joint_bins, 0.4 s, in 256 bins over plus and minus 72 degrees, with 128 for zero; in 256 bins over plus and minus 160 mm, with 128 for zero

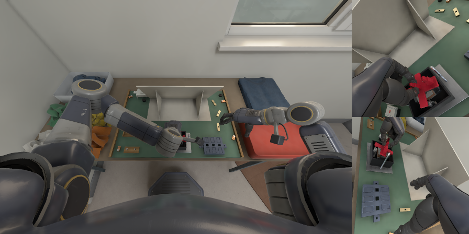R joints 100 61 -86 120 88 -78 -38, 341 -268 987, 0 0 -100, 57 82 0, 96, tips 16 -12 123, 23 106 124, 6 106 125, -10 40 66, -21 39 59. L joints 10 75 -113 120 31 -93 111, 336 -4 918, 0 2 -100, -99 10 0, 0, tips 20 -38 124, 23 -57 126, 7 -45 63, -10 -43 56, -22 -42 50. Torso joints 626. Base. Head 0 58. Camera 102 -2 1473, 53 0 -85, 0 -100 0

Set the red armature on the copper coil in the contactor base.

128 128 128 128 128 128 128 255 128 128 128 128 128 128 128 128 128 128 128 128 128 128 128 138 137 121 132 126 152 108 0 131 126 127 129 131 126 128 128 128 128 128 128 128 128 128 128 128 128 128 128 128
